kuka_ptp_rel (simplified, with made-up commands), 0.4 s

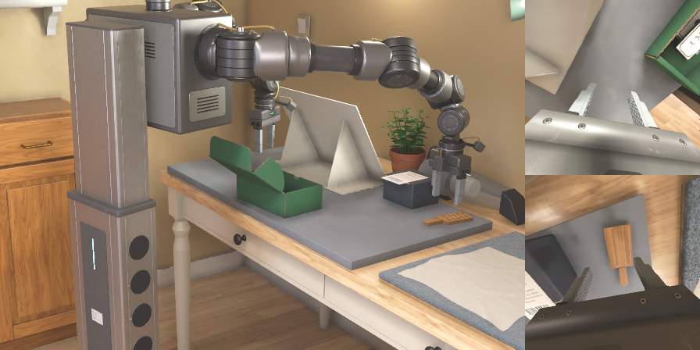R joints 89 40 -126 50 -60 22 -57, 595 -529 90, 0 0 -100, -30 -96 0, 74. L joints 97 4 -117 93 -63 6 -79, 501 55 135, 0 0 -100, -98 -21 0, 59. Torso joints 773. Base. Camera -1161 -1465 733, 70 65 -29, 68 -73 1

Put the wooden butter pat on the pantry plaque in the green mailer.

R: PTP_REL {A1 -0.76, A2 -0.64, A3 -0.58, A4 -2.43, A5 0.25, A6 1.66, A7 -0.59}
L: PTP_REL {A1 -0.03, A2 -0.14, A3 -0.02, A4 -0.23, A5 -0.02, A6 0.10, A7 -0.07}
